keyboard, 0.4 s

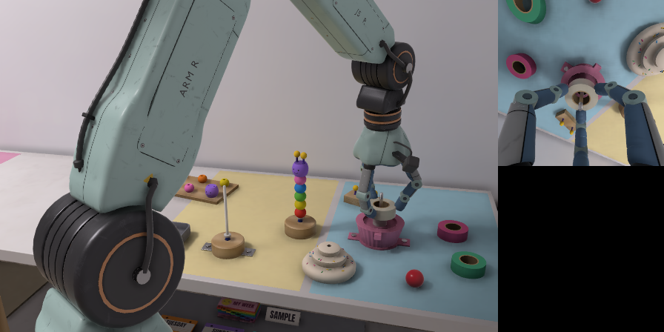R 220 399 796, 6 100 7, -96 5 26, 45, tips 0 -30 146, 27 16 146, -26 15 146. Base. Camera 475, -1 37 93, 100 4 0

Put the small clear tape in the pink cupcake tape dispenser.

> f9 x15
